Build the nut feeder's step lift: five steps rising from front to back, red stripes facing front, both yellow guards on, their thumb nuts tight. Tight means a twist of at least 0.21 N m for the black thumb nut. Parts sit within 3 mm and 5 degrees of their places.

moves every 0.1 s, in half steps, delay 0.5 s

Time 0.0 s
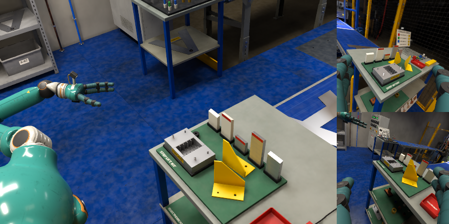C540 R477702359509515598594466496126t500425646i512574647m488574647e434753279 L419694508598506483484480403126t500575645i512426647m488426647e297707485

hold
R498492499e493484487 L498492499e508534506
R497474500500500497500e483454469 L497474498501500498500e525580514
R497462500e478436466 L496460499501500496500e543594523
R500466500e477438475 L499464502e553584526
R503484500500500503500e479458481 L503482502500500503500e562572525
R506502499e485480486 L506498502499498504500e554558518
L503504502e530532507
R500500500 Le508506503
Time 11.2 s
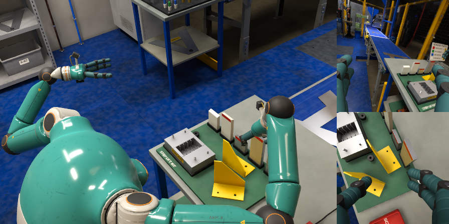C540 R551709452489592538596501527056t500457646i512531647m488531647e544689360 L420688541598506519520480404126t500575645i512426647m488426647e325733488

R489542580482484488500t500504499i500497499m500498499
R494554559490490493500t500510498i500495499m500495499
R499570530498496496500t500498502i500506502m500506502
R500572510
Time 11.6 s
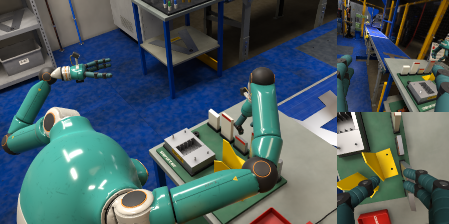C540 R548713472493599512589500546036t500471646i512525647m488524647e541681392 L420687541598506519520480404126t500575645i512426647m488426647e325733488

R502558501i500505501
R500538500
R500520500m500501500
R500508500
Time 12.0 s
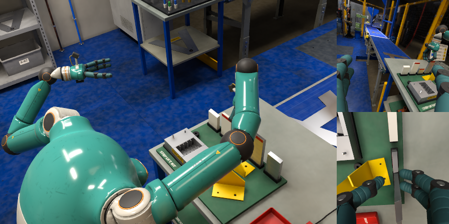C540 R546723487499600499584501555022t500479644i512518645m488518645e530678415 L419688542598506519520479404126t500575645i512426647m488426647e325733488

hold
hold
hold
R503514502500498500500t500503499i500498499m500497499
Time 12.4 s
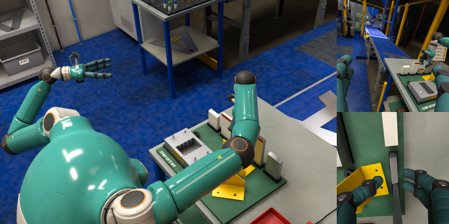C540 R546734487500600500583500555031t500475646i512524647m488523647e531685415 L420688541598506519520480404126t500575645i512426647m488426647e325733488

R504528505500496500500t500511497i500492498m500491498
R502534504t500503499i500498499m500497499
R501528503t500511497i500492498m500491498
R499526502t500497502i500501501m500502501
R500522500t500503500i500497500m500497500
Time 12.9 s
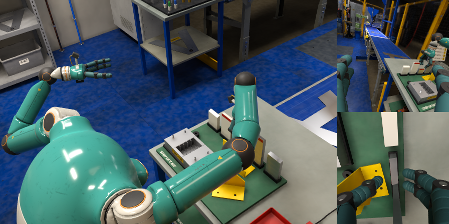C540 R546735487500600500584500555031t500475646i512524647m488524647e531686414 L420688541598506519520480404126t500575645i512426647m488426647e325733488

R500514500t500494502i500503502m500504501
Rt500496501
R500500500m500503501
hold
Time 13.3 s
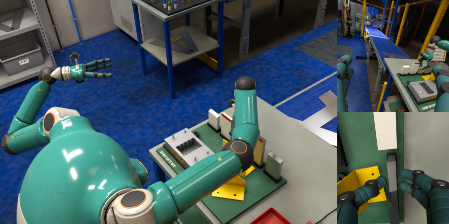C540 R547741488500600500583500556019t500482644i512519645m488518645e531689415 L420688541598506519520480404126t500575645i512426647m488426647e325733488

Rt500504500i500496500m500497500
Rt500505500i500495500m500495500
Rt500505500i500495500m500495500
Rt500505500i500495500m500495500
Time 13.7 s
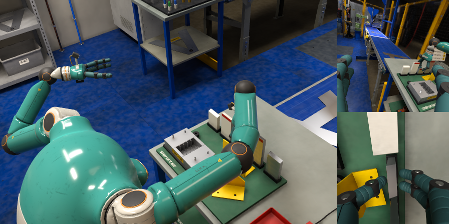C540 R547744488500600500583500556021t500480645i512519646m488519646e531690415 L420688541598506519520480404126t500575645i512426647m488426647e325733488

Rt500505500i500495500m500495500
Rt500499500i500494500m500495500
Rt500505498i500496498m500496499
Rt500518492i500487494m500488495
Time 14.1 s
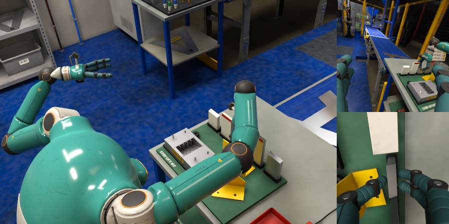C540 R547744488500600500583500556016t500483645i512516647m488517647e531690415 L420688541598506519520480404126t500575645i512426647m488426647e325733488

Rt500529484i500481490m500481490
Rt500531482i500477488m500478488
R500496500m500477488
R500480500i500476488
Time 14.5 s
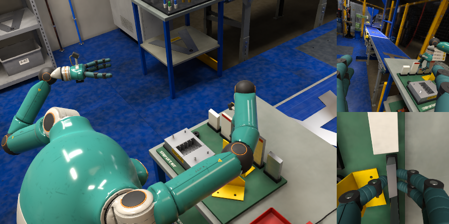C540 R547744488500600500583500556011t500484646i512512647m488513647e531690415 L419688541598506519520480404126t500575645i512426647m488426647e325733488

R500462500
R499444502
R496436499
R484434499
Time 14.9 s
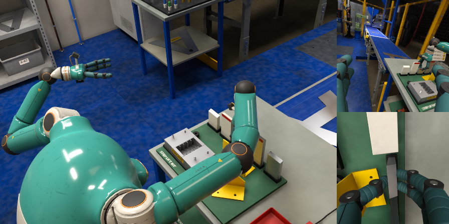C540 R547744488500600500583500556007t500487645i512512646m488512646e531690415 L420688541598506519520480404126t500575645i512426647m488426647e325733488

R466442496
R434460494
R409478491501502498500
R396492489
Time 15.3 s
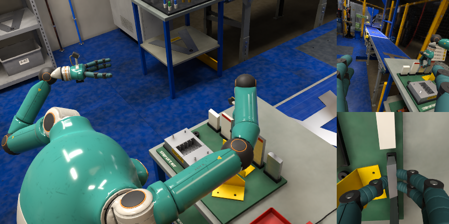C540 R547736488500600500583500556007t500487645i512512646m488512646e531687415 L420688541598506519520480404126t500575645i512426647m488426647e325733488

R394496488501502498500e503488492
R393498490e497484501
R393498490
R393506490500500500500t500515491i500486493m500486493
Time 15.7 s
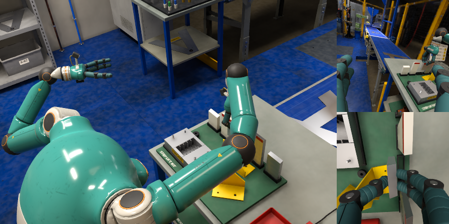C540 R537726487501600500583499556007t500487645i512512646m488512646e531681414 L420688541598506519520480404126t500575645i512426647m488426647e325733488

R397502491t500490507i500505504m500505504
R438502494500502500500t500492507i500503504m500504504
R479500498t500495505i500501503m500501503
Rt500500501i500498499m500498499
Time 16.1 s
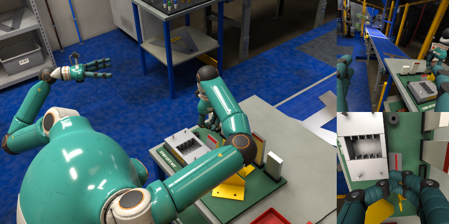C540 R514724484503600501583497555000t500501639i512502642m488502642e532679412 L419688541598506519520480404126t500575645i512426647m488426647e325733488

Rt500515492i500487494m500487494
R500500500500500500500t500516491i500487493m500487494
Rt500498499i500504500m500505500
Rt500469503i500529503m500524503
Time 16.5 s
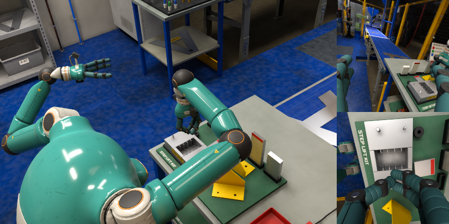C540 R497725483504600502584496555000t500495644i512505646m488506646e529679416 L419688541598506519520480404126t500575645i512426647m488426647e325733488

Rt500455503i500543502m500539503
Rm500533502
Rt500479499i500523499m500525499
Ri500510498
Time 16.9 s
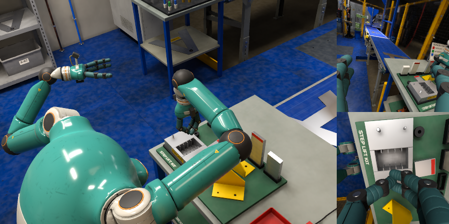C540 R497725483503600502584496555000t500497643i512502645m488503645e529679416 L419688541598506519520480404126t500575645i512426647m488426647e325733488

Rt500497499i500504499
hold
hold
R502498501500502500500
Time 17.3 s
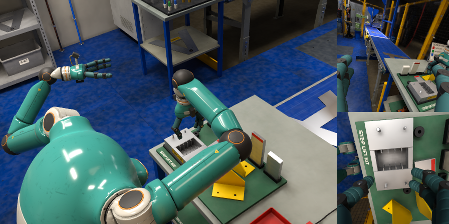C540 R497725483503600502584496555066t500456647i512541648m488538648e529679417 L420688541598506519520480404126t500575645i512426647m488426647e325733488

R504488501500512500500
R511484502500526500500e498470496
R517494504500548500500e499468494
R522506507500566500500e499484497
R522512507502574501500
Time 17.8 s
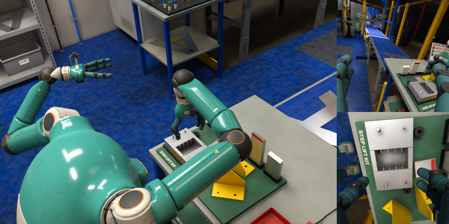C540 R497725483503600502584496555079t500451646i512547647m488547647e529679416 L420688541598506519520480404126t500575645i512426647m488426647e325733488

R522508507502578501500
R519510504500578500500
R518510505500580500500
R517508504502580501500
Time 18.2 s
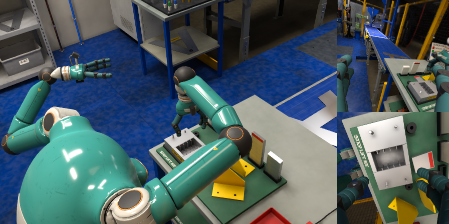C540 R499723483504600501593496536079t500451646i512547647m488548647e529675416 L419688541598506519520480404126t500575645i512426647m488426647e325733488

R517508504502578501500
R517508504502578501500
R515506506502580501500
R515506506502580501500
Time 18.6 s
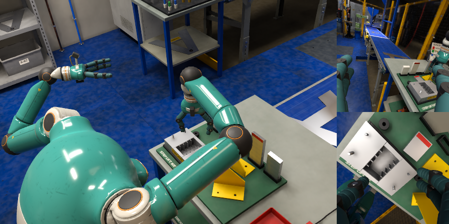C540 R503725484503600499598497479079t500451646i512547647m488548647e529675416 L420688541598506519520480404126t500575645i512426647m488426647e325733488

R515508503500580500500
R515508503500580500500
R515506503503580499500
R515506503503580499500
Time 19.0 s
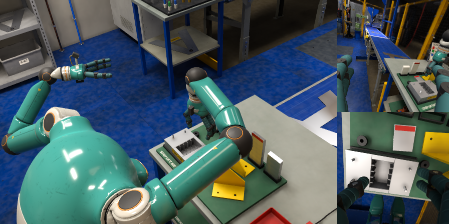C540 R507727485501600498569498428079t500451646i512547647m488548647e529675416 L420688541598506519520480404126t500575645i512426647m488426647e325733488

R514506505500580500500
R514506505500580500500
R512506503501578498500
R513508502501580498500
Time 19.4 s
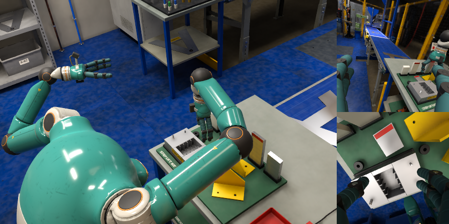C540 R510729486500600498515498401079t500451646i512547647m488548647e530675415 L420688541598506519520480404126t500575645i512426647m488426647e325733488

R512506503502580501500
R512506503502580501500
R511506502500580500500
R511506502501580498500
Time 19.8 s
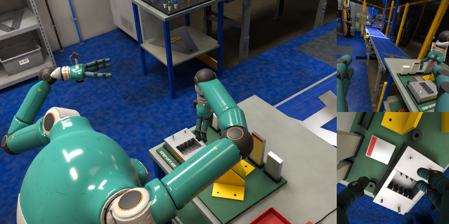C540 R513730487499600499456499410079t500451646i512547647m488548647e530675415 L420688541598506519520480404126t500575645i512426647m488426647e325733488

R509506504501580498500
R509506504500576500500
R511508502500572500500
R517516504500568500500
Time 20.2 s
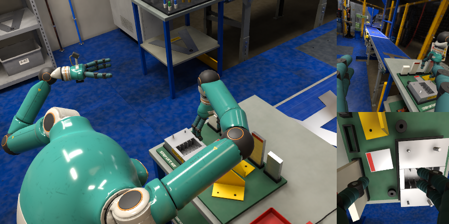C540 R516732488499600500413499451079t500451646i512547647m488548647e530675414 L420688541598506519520480404126t500575645i512426647m488426647e325733488

R519520504500566500500
R514524505500568500500
R508526503500566500500
R503526499500552500500
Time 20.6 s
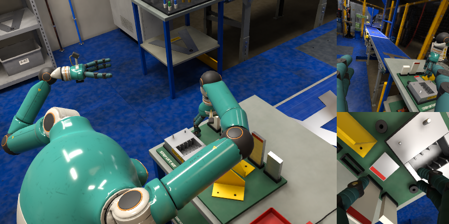C540 R518733489500600500400500508079t500451646i512547647m488548647e530675415 L419688541598506519520480404126t500575645i512426647m488426647e325733488

R500526500500534500500e499504502
R500534500500516500500
R500534500
R500522500
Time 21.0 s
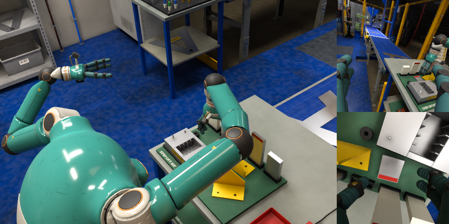C540 R521737490500600499418500557079t500451646i512547647m488548647e530676415 L420688541598506519520480404126t500575645i512426647m488426647e325733488

hold
hold
R499516497500498500500t500503500i500498500m500499500
R501532496500496500500t500505500m500498500
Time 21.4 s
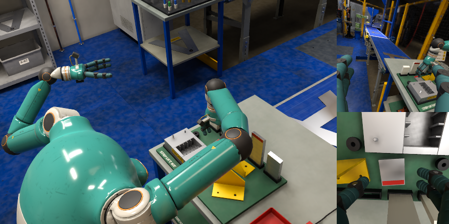C540 R522743490500600499437501577079t500451646i512547647m488548647e530678416 L419688541598506519520480404126t500575645i512426647m488426647e325733488

R502536497t500515499i500490500m500490500
R501530498t500501500i500498500m500498500
R501526498t500513499i500487499m500488499
R501524498t500495500i500501500m500501500
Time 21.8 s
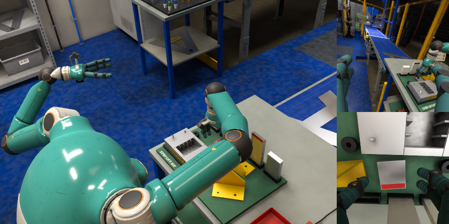C540 R522746490500600499436501577079t500451646i512547647m488548647e530680416 L419688541598506519520480404126t500575645i512426647m488426647e325733488

R500514500
Ri500506500
R500500500i500503500
hold
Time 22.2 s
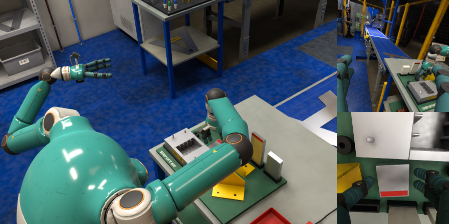C540 R522753489500600499435501576064t500461645i512542647m488542647e530683416 L420688541598506519520480404126t500575645i512426647m488426647e325733488

Rt500505500i500496500m500496500
Ri500495500m500495500
Rt500505500i500495500
Rt500505500i500495500m500495500
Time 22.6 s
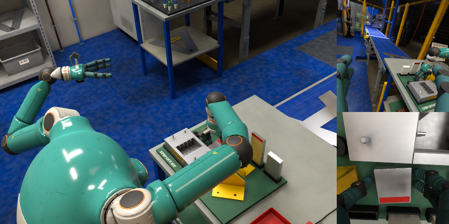C540 R522756489500600499435500576068t500457645i512542647m488542647e530685416 L420688541598506519520480404126t500575645i512426647m488426647e325733488

Rt500505500i500495500m500495500
Rt500505500i500495500m500495500
Rt500500501i500499500m500499500
Rt500512498i500491498m500491498
Rt500524493i500481496m500481496
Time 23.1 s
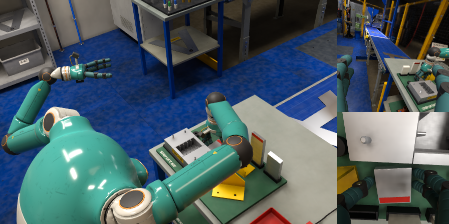C540 R522756489500600499435501576061t500461645i512539647m488539647e530685416 L420688541598506519520480404126t500575645i512426647m488426647e325733488

Rt500533488i500474493m500474493
R500496500
R500480500t500532488i500473493m500472493
R500462500500498500500
R499452502502494497500
R497448501506488492500
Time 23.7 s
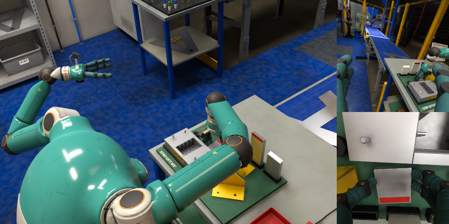C540 R522756489500600499435501576052t500466645i512535646m488535647e530685416 L420688541598506519520480404126t500575645i512426647m488426647e325733488

R497442498512474482500
R496440495521460473500
R493444488525456471500
R490450483528454473500
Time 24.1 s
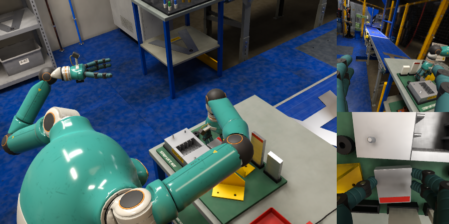C540 R522751489500600499434501575051t500467645i512535646m488535647e531683415 L420688542598506519520480404126t500575645i512426647m488426647e325733488

R491458482531452475500
R492466480536448476500
R491468477539446478500
R491468474541446482500
